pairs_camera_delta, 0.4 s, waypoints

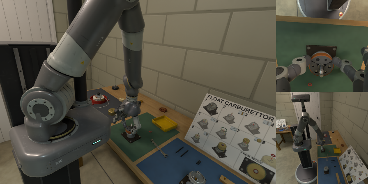R -50 200 810, -10 92 39, -66 -35 67, 49, tips 0 -38 176, 30 99 175, 0 34 178, -30 103 173. Base. Camera 1418, 8 -92 -37

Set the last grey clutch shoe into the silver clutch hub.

position x=+0 y=+2 z=+1 rotation rx=+0.0 ry=+0.5 rz=+0.2 grip=-1 thumb thumb_x=+0 thumb_y=-1 thumb_z=+0 index index_x=+0 index_y=+0 index_z=+0 middle middle_x=+0 middle_y=+1 middle_z=+0 ring ring_x=+0 ring_y=+1 ring_z=+0 | base forward=+0 left=+0 turn_left=+0.0
